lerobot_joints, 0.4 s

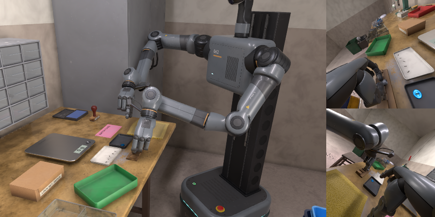R joints 68 78 -97 111 17 5 61, 573 -118 81, 21 30 -93, 54 76 37, 70, tips 17 -13 122, 29 105 124, 6 43 75, -13 40 67. L joints 35 11 -41 86 -5 -103 104, 618 87 16, 13 -12 -98, -52 -85 4, 1, tips 17 -32 108, 25 -55 109, 6 -44 66, -13 -41 59. Torso joints 508. Camera 971 878 531, -47 -80 -36, -87 49 4
{"right_j1.pos": 67.7, "right_j2.pos": 77.6, "right_j3.pos": -96.7, "right_j4.pos": 110.9, "right_j5.pos": 17.1, "right_j6.pos": 4.9, "right_j7.pos": 61.5, "right_grip.pos": 73, "right_thumb_x.pos": 17.2, "right_thumb_y.pos": -12.6, "right_thumb_z.pos": 121.7, "right_index_x.pos": 29.0, "right_index_y.pos": 104.9, "right_index_z.pos": 123.8, "right_middle_x.pos": 5.6, "right_middle_y.pos": 43.5, "right_middle_z.pos": 74.6, "right_ring_x.pos": -13.1, "right_ring_y.pos": 40.3, "right_ring_z.pos": 67.0, "left_j1.pos": 34.5, "left_j2.pos": 11.5, "left_j3.pos": -40.8, "left_j4.pos": 85.5, "left_j5.pos": -5.1, "left_j6.pos": -102.6, "left_j7.pos": 103.9, "left_grip.pos": 1, "left_thumb_x.pos": 17.3, "left_thumb_y.pos": -32.4, "left_thumb_z.pos": 107.8, "left_index_x.pos": 24.6, "left_index_y.pos": -54.9, "left_index_z.pos": 109.2, "left_middle_x.pos": 5.6, "left_middle_y.pos": -44.1, "left_middle_z.pos": 66.1, "left_ring_x.pos": -13.4, "left_ring_y.pos": -41.4, "left_ring_z.pos": 59.0, "t1.pos": 507.6}

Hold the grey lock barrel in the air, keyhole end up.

{"right_j1.pos": 67.5, "right_j2.pos": 77.6, "right_j3.pos": -96.6, "right_j4.pos": 110.9, "right_j5.pos": 17.0, "right_j6.pos": 4.9, "right_j7.pos": 61.4, "right_grip.pos": 73, "right_thumb_x.pos": 17.2, "right_thumb_y.pos": -12.7, "right_thumb_z.pos": 121.6, "right_index_x.pos": 28.9, "right_index_y.pos": 105.5, "right_index_z.pos": 123.9, "right_middle_x.pos": 5.6, "right_middle_y.pos": 43.8, "right_middle_z.pos": 74.2, "right_ring_x.pos": -13.2, "right_ring_y.pos": 40.1, "right_ring_z.pos": 66.9, "left_j1.pos": 37.0, "left_j2.pos": 11.9, "left_j3.pos": -42.6, "left_j4.pos": 83.2, "left_j5.pos": -2.5, "left_j6.pos": -101.9, "left_j7.pos": 105.9, "left_grip.pos": 0, "left_thumb_x.pos": 18.4, "left_thumb_y.pos": -37.5, "left_thumb_z.pos": 105.9, "left_index_x.pos": 24.6, "left_index_y.pos": -50.8, "left_index_z.pos": 107.1, "left_middle_x.pos": 5.6, "left_middle_y.pos": -44.1, "left_middle_z.pos": 64.6, "left_ring_x.pos": -13.3, "left_ring_y.pos": -41.8, "left_ring_z.pos": 58.6, "t1.pos": 508.5}
